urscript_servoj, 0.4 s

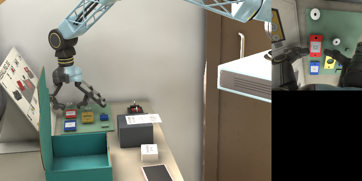R joints -56 62 -36 78 39 54 136, 705 455 36, -2 -3 -100, -56 -82 3, 41, tips 0 -33 158, 30 124 157, 0 31 160, -30 124 157. Torso joints 585. Camera -705 1350 642, 72 -62 -31, -66 -75 -3
servoj([-0.9809, 1.0847, -0.6227, 1.3672, 0.6790, 0.9380, 2.3652])
rq_move(187)
set_thumb([0.000, -0.033, 0.158])
set_index([0.030, 0.124, 0.157])
set_middle([0.000, 0.031, 0.160])
set_ring([-0.030, 0.124, 0.157])
set_torso([0.585])

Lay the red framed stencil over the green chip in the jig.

servoj([-0.9749, 1.1023, -0.6132, 1.3644, 0.6855, 0.9219, 2.3614])
set_ring([-0.030, 0.125, 0.157])
